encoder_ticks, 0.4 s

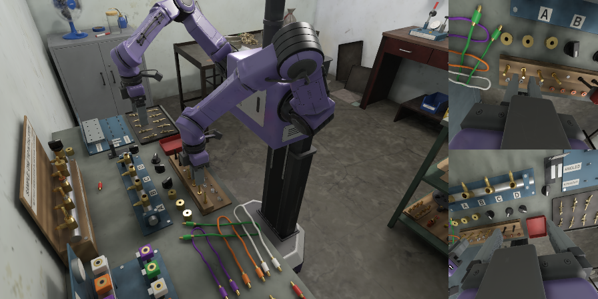R joints 149 23 36 99 -13 -83 63, 491 -155 1063, 0 0 -100, 0 -100 0, 94. L joints 150 17 30 123 -28 -53 67, 402 127 942, 0 0 -100, 0 -100 0, 22. Torso joints 726. Base. Camera 629 733 1548, -38 -70 -61, -88 48 -1
3746,2311,2454,3177,1895,1103,2763,94,3751,2242,2395,3446,1727,1447,2812,22,726,0,0,2048

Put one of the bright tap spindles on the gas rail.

3746,2311,2454,3177,1895,1102,2763,94,3741,2233,2391,3448,1715,1466,2814,22,726,0,0,2048
